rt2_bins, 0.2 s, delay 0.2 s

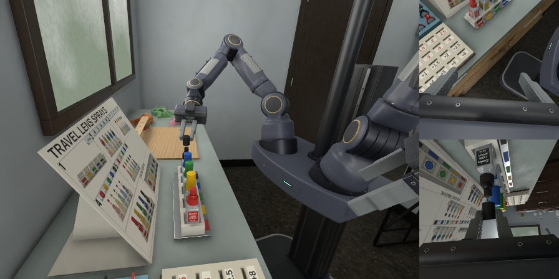R 485 -110 160, 38 74 -56, -89 46 0, 23. L 336 351 234, 27 -52 -81, -89 -46 0, 110. Base. Camera 678 508 410, -38 -85 -37, -92 39 6

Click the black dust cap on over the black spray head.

0 128 128 119 128 128 128 223 128 128 128 128 128 128 0 128 128 128
